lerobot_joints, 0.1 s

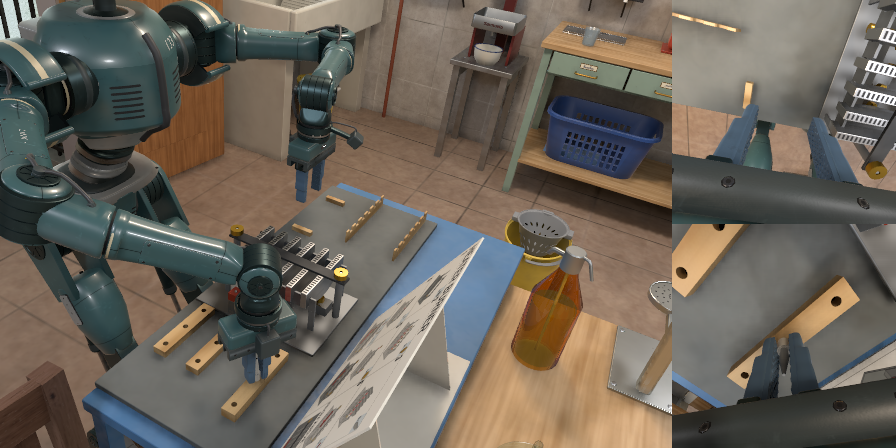R joints 88 36 -107 73 -86 72 66, 552 -245 46, 0 0 -100, 49 87 0, 12. L joints 92 36 -90 108 -88 91 -108, 423 118 168, 0 0 -100, 0 -100 0, 50. Torso joints 389. Base. Camera 901 -760 759, -35 75 -56, 87 48 10
{"right_j1.pos": 87.6, "right_j2.pos": 36.2, "right_j3.pos": -107.2, "right_j4.pos": 72.8, "right_j5.pos": -86.3, "right_j6.pos": 71.8, "right_j7.pos": 65.9, "right_grip.pos": 11, "left_j1.pos": 92.0, "left_j2.pos": 36.5, "left_j3.pos": -90.2, "left_j4.pos": 108.5, "left_j5.pos": -88.2, "left_j6.pos": 90.5, "left_j7.pos": -108.1, "left_grip.pos": 45, "t1.pos": 389.0, "forward.pos": 0.0, "left.pos": 0.0, "turn_left.pos": 0.0}

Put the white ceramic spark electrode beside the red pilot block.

{"right_j1.pos": 89.9, "right_j2.pos": 36.9, "right_j3.pos": -106.5, "right_j4.pos": 74.9, "right_j5.pos": -85.7, "right_j6.pos": 74.1, "right_j7.pos": 67.0, "right_grip.pos": 0, "left_j1.pos": 92.0, "left_j2.pos": 36.5, "left_j3.pos": -90.2, "left_j4.pos": 108.5, "left_j5.pos": -88.2, "left_j6.pos": 90.5, "left_j7.pos": -108.1, "left_grip.pos": 45, "t1.pos": 389.1, "forward.pos": 0.0, "left.pos": 0.0, "turn_left.pos": 0.0}
